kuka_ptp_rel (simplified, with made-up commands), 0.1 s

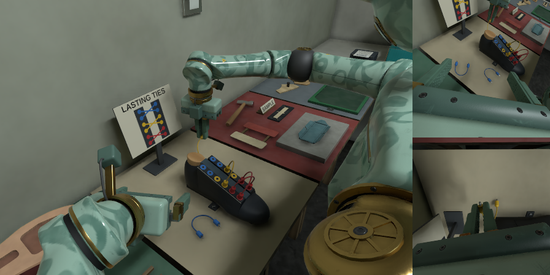R joints 99 18 -84 72 -133 114 93, 599 -95 93, 0 0 -100, -97 -24 0, 9. L joints 74 93 -63 135 -75 40 -41, 435 230 190, 43 -73 -54, -86 -51 0, 110. Torso joints 230. Base. Camera 127 432 549, 55 -63 -55, -77 -64 -3

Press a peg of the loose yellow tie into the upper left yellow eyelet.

R: PTP_REL {A1 0.90, A2 -0.21, A3 -1.01, A4 -0.19, A5 1.37, A6 -0.61, A7 -6.73}
R: GRIP(0.0)
